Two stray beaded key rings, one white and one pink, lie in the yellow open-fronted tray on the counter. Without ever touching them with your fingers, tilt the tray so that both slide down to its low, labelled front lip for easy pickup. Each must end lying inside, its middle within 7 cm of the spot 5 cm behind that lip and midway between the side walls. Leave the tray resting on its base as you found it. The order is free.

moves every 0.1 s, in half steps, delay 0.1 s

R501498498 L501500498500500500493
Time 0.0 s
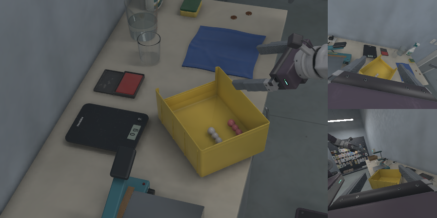C545 R568725598440507420420499560110e626670617 L537708496433550556555482582110e632642479

L495512498496504498500
L482534496491510496482
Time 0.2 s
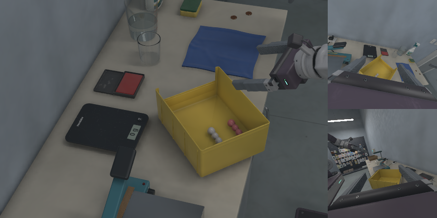C545 R568724598440507420420499560110e626670617 L537709496434550556555482582106e632642479

L468558494484516491500
L454578490479520488489
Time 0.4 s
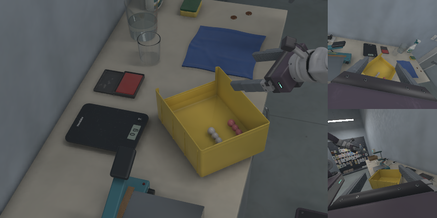C545 R568724598440507420420499560110e626670616 L535711496436552556557484580092e628642477

L448588489476522489500
L447590487476522489489
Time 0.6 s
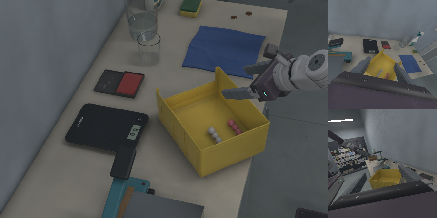C545 R568724598440507420420499560110e626670616 L529722495445561557564488576081e618642473

L447588487476522489500
L449588488476522489489
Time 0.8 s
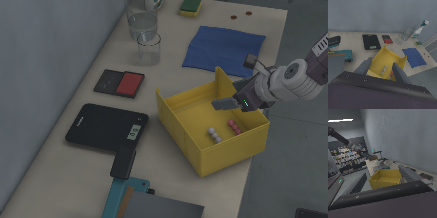C545 R567724598440507420420499560110e626670616 L525729494450566556569491572070e606644470

L450588488476522489500
L450590488476522489491
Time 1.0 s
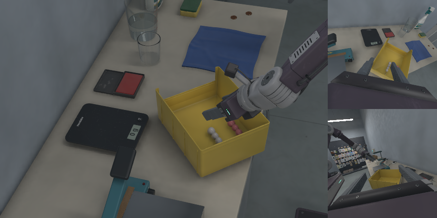C545 R567724598440507420420499560110e626670616 L518741493460574554576494565059e595648468

L453592492474524488500
L459594499473526488500
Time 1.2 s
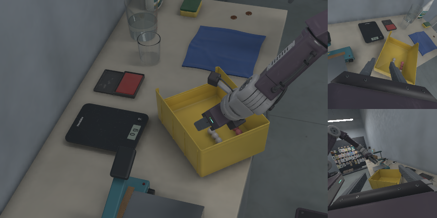C545 R567724598440507420420499560110e626670616 L512751492468581550581496558050e585654467

L468580503474524488500
L481560507477518492500
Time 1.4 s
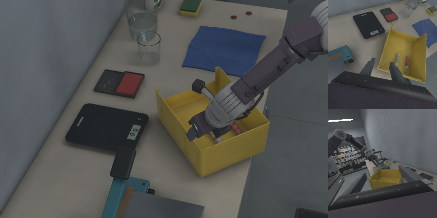C545 R567725598440507420420499560110e626670616 L508761492478587545587496550050e575661468

L493534506485510495500
L499512502494504499500
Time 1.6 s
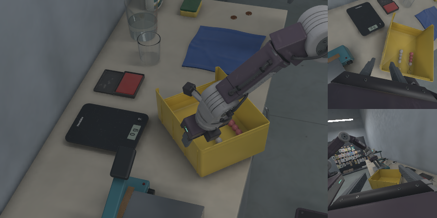C545 R567725598440507420420499560110e626670616 L506767493483590540589497545050e570667470

hold
hold
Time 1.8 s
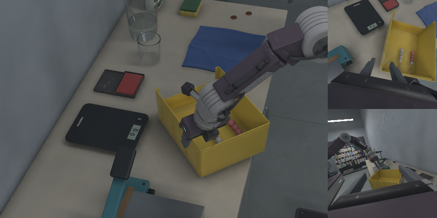C545 R567724598440507420420499560110e626670616 L506768493484591539590497544050e569668471

hold
hold
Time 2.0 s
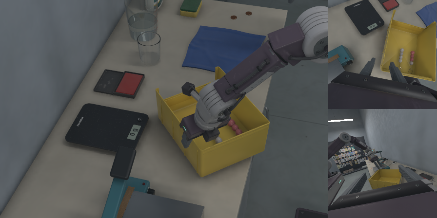C545 R568724598440507420420499560110e626670616 L506768493483591539590498544050e569668471

hold
L504498500
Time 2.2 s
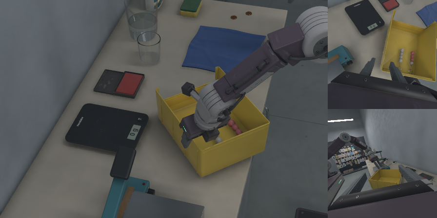C545 R567724598440507420420499560110e626670616 L506768493483591539590498544050e569668471

hold
hold
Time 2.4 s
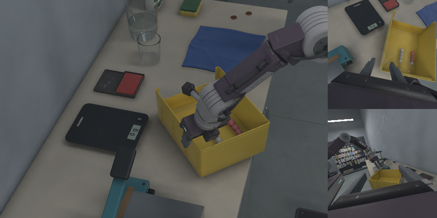C545 R567725598440507420420499560110e626670616 L506768493483591539590498544050e569668471

hold
L500504500
L492530514
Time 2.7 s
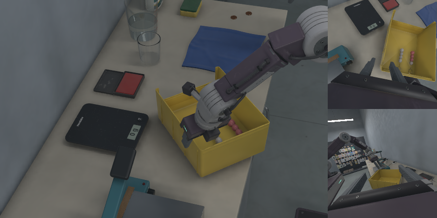C545 R567724598440507420420499560110e626670616 L506768493483591539590498544050e569668471

L485560528
L483572532500500500500
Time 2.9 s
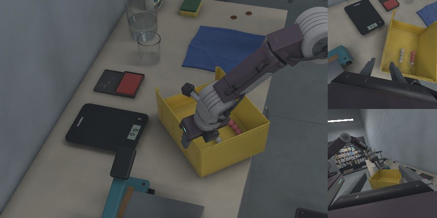C545 R567724598440507420420499560110e626670616 L506769494483591539590498544050e567670471

L488566527
L491548520
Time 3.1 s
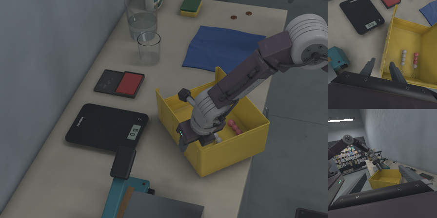C545 R567725598440507420420499560110e626670616 L504778498484591539590497544050e563675473

L495528511499500502460
L500512504499500502460
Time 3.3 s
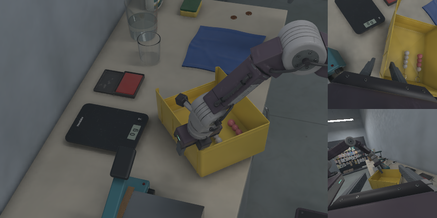C545 R567725598440507420420499560110e626670616 L502784500484591539590497544050e561679475

L502504501502500501460
L500500500502500501471
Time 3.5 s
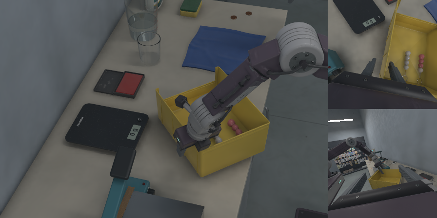C545 R567724598440507420420499560110e626670616 L502786501484591538590498544029e560681475

hold
hold
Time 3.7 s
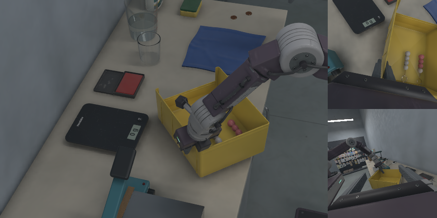C545 R568724598440507420420499560110e626670616 L502786501484591539590497544002e560681475

hold
hold
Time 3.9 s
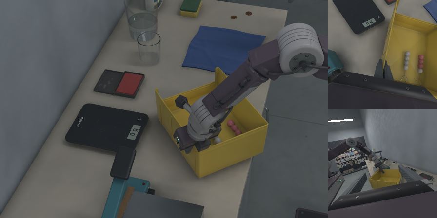C545 R567724598440507420420499560110e626670616 L502786501484591539590497543003e560681475

L501498498500498500500
hold
